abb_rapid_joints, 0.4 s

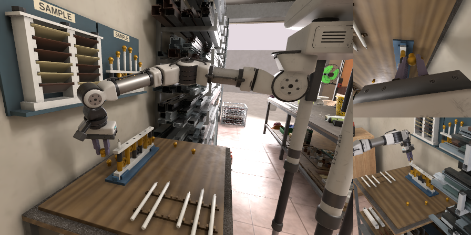R joints 7 97 -110 65 91 -86 128, 856 186 163, 10 -29 -95, 95 31 1, 22. Torso joints 645. Base. Camera 448 700 447, 24 -94 -24, -96 -26 4
MoveAbsJ [7.4,97.3,-110.3,64.7,91.1,-85.8,128.5], vmax, fine, tool0;
g_MoveTo 21.6;
Set_torso [644.9];
Set_base [0.0,0.0,0.0];

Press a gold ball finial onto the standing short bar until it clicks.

MoveAbsJ [14.5,103.1,-107.6,69.6,98.7,-93.7,145.5], vmax, fine, tool0;
g_MoveTo 0.0;
Set_base [0.1,0.0,0.0];
